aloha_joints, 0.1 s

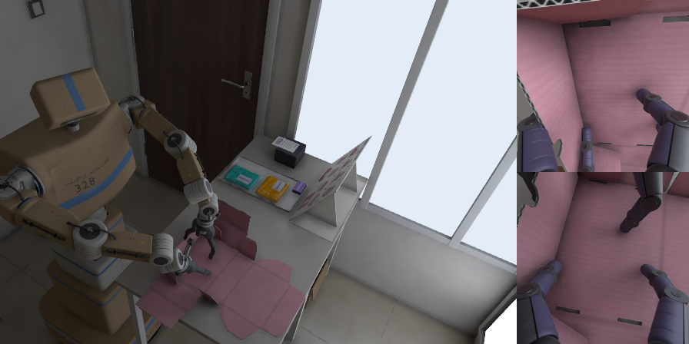R joints 84 -1 -90 35 -64 24 124, 502 -3 21, -3 57 -82, 100 8 2, 109, tips 0 -66 146, 0 60 147. L joints 97 -12 -122 37 -71 35 -40, 476 73 22, -9 -9 -99, 99 -7 -8, 93, tips 0 54 146, 0 -56 147. Torso joints 419. Base. Camera 1019 -741 1297, -29 69 -66, 88 47 10
[1.696, -0.215, -2.128, 0.654, -1.232, 0.619, -0.698, 0.74, 0.000, 0.054, 0.146, 0.000, -0.056, 0.147, 1.466, -0.014, -1.567, 0.613, -1.110, 0.416, 2.162, 0.87, 0.000, -0.066, 0.146, 0.000, 0.060, 0.147, 0.419, 0.000, 0.000, 0.000]

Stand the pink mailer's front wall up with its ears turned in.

[1.679, -0.216, -2.141, 0.644, -1.218, 0.621, -0.704, 0.73, 0.000, 0.059, 0.146, 0.000, -0.050, 0.148, 1.471, 0.001, -1.545, 0.646, -1.122, 0.394, 2.170, 0.86, 0.000, -0.065, 0.146, 0.000, 0.058, 0.147, 0.419, 0.000, 0.000, 0.000]
